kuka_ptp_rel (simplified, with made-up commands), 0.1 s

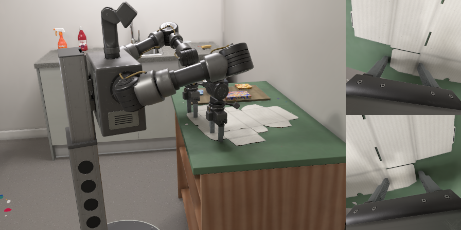R joints 110 22 -116 120 -63 7 6, 447 -148 14, 0 5 -100, -1 -100 -5, 80. L joints 109 23 -115 119 -64 7 4, 450 152 14, 0 -4 -100, -1 -100 4, 80. Torso joints 645. Base. Camera -154 -1461 652, 28 89 -35, 95 -31 -4

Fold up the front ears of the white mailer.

R: PTP_REL {A1 -0.01, A2 -0.27, A3 0.12, A4 -0.16, A5 -0.03, A6 0.09, A7 0.15}
R: GRIP(79.1)
L: PTP_REL {A1 0.00, A2 -0.20, A3 0.11, A4 -0.04, A5 -0.03, A6 0.05, A7 0.19}
L: GRIP(79.2)
